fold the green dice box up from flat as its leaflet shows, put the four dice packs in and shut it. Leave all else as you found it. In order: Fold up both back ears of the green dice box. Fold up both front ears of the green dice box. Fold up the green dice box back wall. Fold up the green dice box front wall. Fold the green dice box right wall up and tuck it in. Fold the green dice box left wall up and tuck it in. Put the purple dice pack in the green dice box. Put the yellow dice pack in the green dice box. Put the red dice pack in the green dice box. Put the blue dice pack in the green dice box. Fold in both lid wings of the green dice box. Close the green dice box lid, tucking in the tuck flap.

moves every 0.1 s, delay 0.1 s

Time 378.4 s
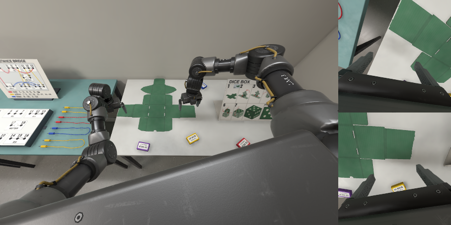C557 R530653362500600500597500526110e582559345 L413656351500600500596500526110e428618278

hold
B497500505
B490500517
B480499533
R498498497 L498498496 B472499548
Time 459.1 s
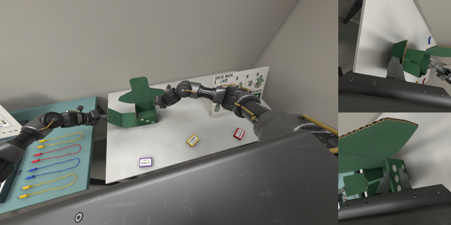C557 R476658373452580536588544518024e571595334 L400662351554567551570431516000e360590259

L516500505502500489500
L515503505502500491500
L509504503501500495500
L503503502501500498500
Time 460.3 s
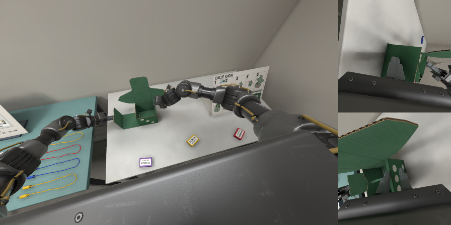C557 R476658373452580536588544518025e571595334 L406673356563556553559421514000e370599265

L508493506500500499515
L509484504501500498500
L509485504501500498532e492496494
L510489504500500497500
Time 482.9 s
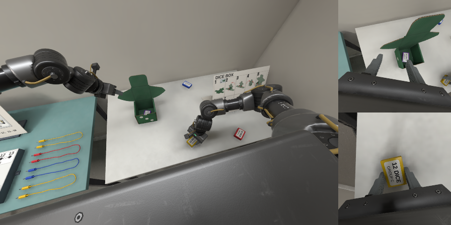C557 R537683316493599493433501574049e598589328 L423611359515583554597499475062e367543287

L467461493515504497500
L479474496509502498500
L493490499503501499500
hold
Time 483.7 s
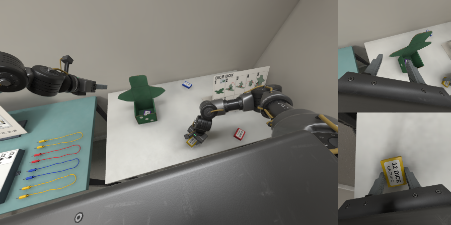C557 R537684316493599492433501574049e598589328 L412598357520572566596500471062e352542269

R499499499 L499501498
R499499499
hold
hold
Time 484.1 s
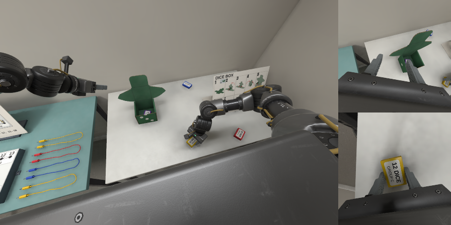C557 R537683316493599493433501574049e598589328 L412598356520572566596500471062e352542269

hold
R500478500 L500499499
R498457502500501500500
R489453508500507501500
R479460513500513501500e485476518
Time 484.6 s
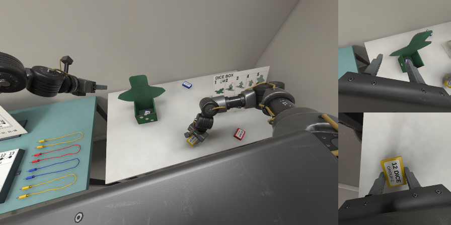C557 R537675316492599493433500574050e599584330 L412598356520572566596500471062e352542269

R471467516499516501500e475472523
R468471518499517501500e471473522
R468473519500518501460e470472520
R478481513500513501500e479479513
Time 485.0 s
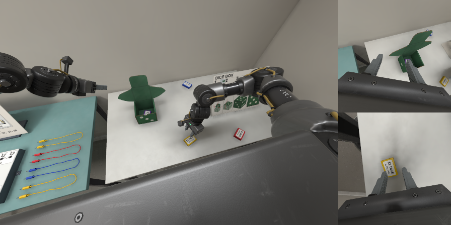C557 R526660323489599495451499587039e590574339 L412598356520572566596500471062e352542269

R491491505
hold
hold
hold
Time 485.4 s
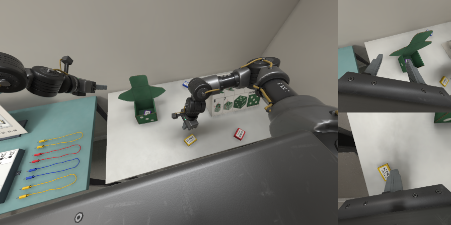C557 R520655326488599496461499592000e585568342 L412598356520572566596500471062e353542269

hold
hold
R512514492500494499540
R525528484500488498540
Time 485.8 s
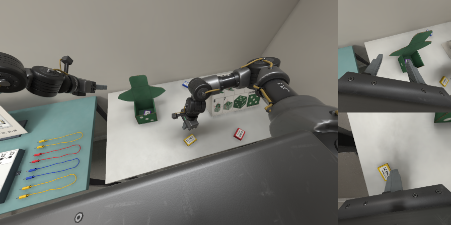C557 R520655326488599496461499592000e585568342 L412598356520572566596500471062e352542269

R531535480500486498540
R529532481500487499540
R519520488500491499540
R507507496501496500531
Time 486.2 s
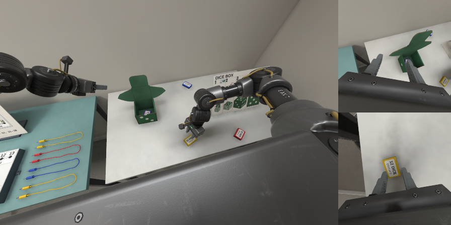C557 R531668319491599494445500583045e592576337 L412598356520572566596500471062e352542269

hold
hold
hold
hold
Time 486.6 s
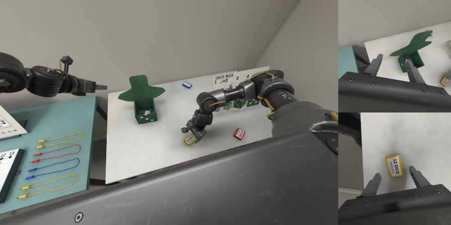C557 R533670318491599494442500581076e594577336 L412598356520572566596500471062e353542269

hold
R501500500
hold
R500501500
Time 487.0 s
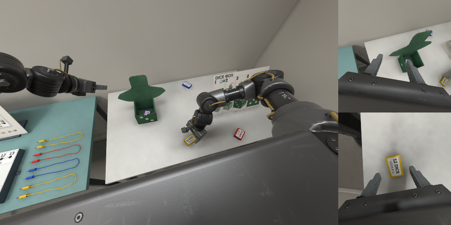C557 R533670318491599494442500581076e594577336 L412598356520572566596500471062e352542269

hold
hold
hold
R500516500
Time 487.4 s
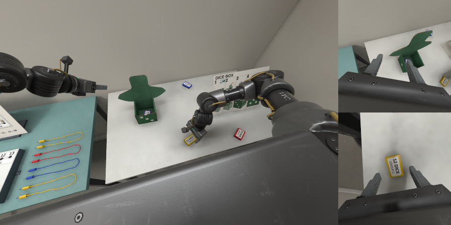C557 R533670318491599494442500582076e594578335 L412598356520572566596500471062e352542269

R500532500500501500500
R500534499
R500526499e495513495
R500514500500500500500e496505499
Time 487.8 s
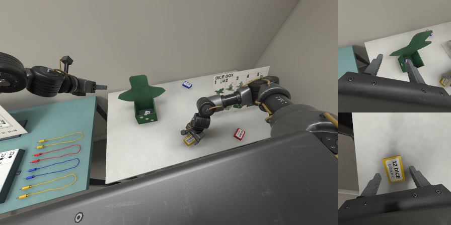C557 R533680318491599494443500582076e594584333 L412598356520572566596500471062e352542269

Re499501500
R500500500
R500500499500500500460
R500500499500500500460
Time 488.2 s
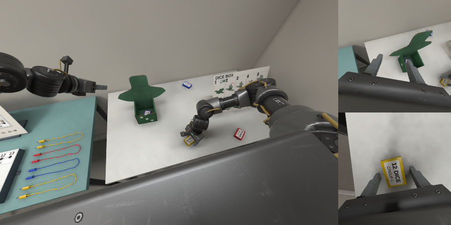C557 R533683318491599494443500582076e593585333 L412598356520572566596500471062e352542269

R500500500500500500460
R500500500500500500460
R500500500500500500460
R500500500500500500490
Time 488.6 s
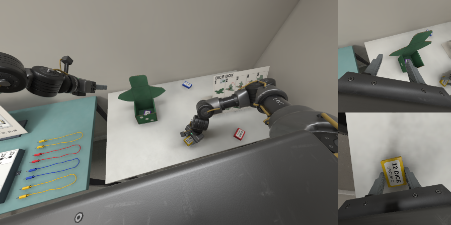C557 R533684318491599494443500582049e593585333 L412598356520572566596500471062e352542269

R500500500500500500490
R500500500500500500490
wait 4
R500478500
R497457501500502500500
R487451507500507501500
R478459512500512501500
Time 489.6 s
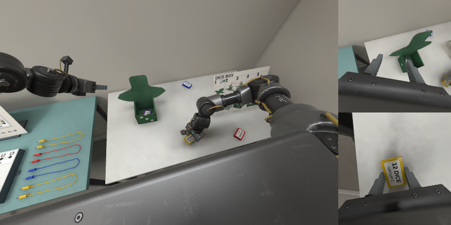C557 R532675318491599494444500583049e593581334 L412598356520572566596500471062e352542268

R470464517500516501500
R467468519500517501500
R466470520500518501500
R467470520500518501500e471471516
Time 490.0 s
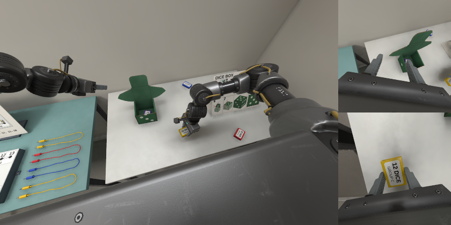C557 R522659325488599497462499592049e586572341 L412598356520572566596500471062e352542269

R467470519500519502500e470466515
R466470519500519502500
R466473519500518502500
R465477521500518502500e469473507
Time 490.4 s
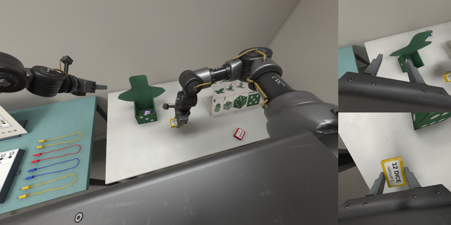C557 R507647333486599500488498599049e573560346 L412598356520572566596500471062e352542269

R465483521500518502500
R464488522500518502500
R462495522500518501500
R461501523501518501500
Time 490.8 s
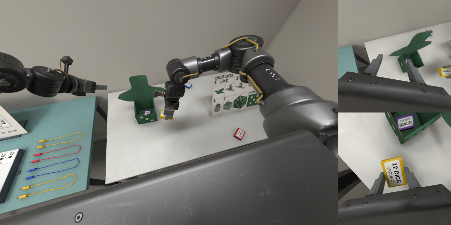C557 R493639342484599504515499599049e561553348 L412598356520572566596500471062e352542269

R461506523501518502500
R461510523501519502500
R460512524500519502500
R459512524501518502500
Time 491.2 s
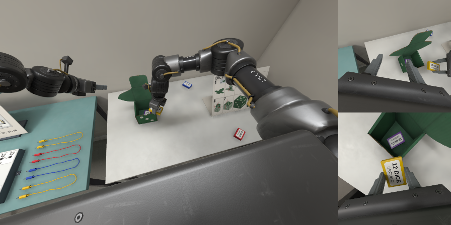C557 R476641351484598508541499591049e545556347 L412598356520572566596500471062e352542269

R459512524501518502500
R462512522501517502500
R477508513501511501500
R492503505
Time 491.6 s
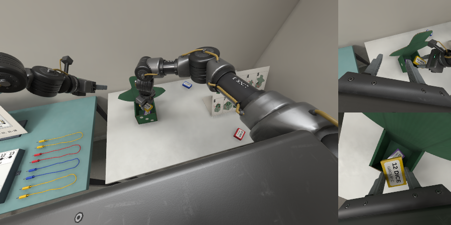C557 R459646361484598512563500578049e527560341 L412598356520572566596500471062e353542269

hold
hold
hold
R499515505
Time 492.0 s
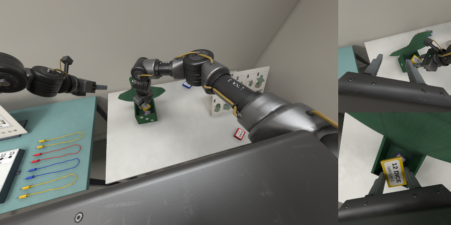C557 R457647363485598514566500575049e524561340 L412598356520572566596500471062e352542269

R497530510
R498540508
R499541504
R501541500
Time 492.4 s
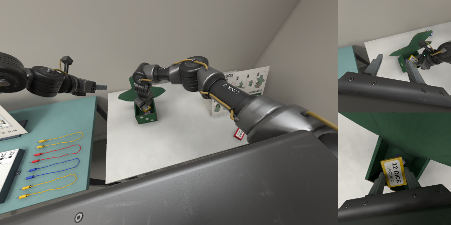C557 R457657365485598513566500575049e521567337 L412598356520572566596500471062e353542269

R501537499
R501530499
R500521500500500500513
R500511500
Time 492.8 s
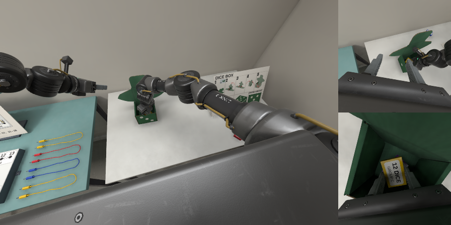C557 R457673365485598513566500575049e516577332 L412598356520572566596500471062e352542269

hold
hold
hold
hold
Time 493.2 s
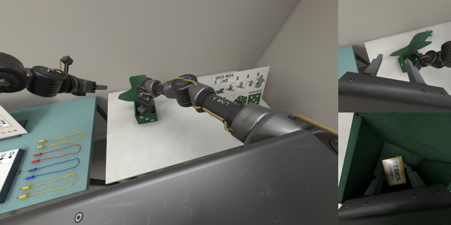C557 R457676365485598513566500575062e515579330 L412598356520572566596500471062e353542269

hold
hold
R500477500
R500455500e518471520
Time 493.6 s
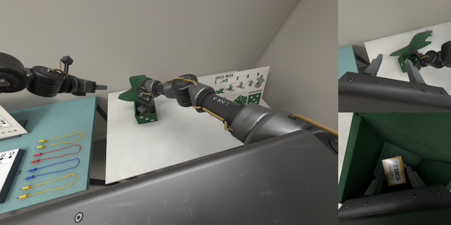C557 R457675365485598513566500575062e515579330 L412598356520572566596500471062e353542269

R500445501e518462521
R503451499500500500514
R508463498500498500500
R516479496500495500500
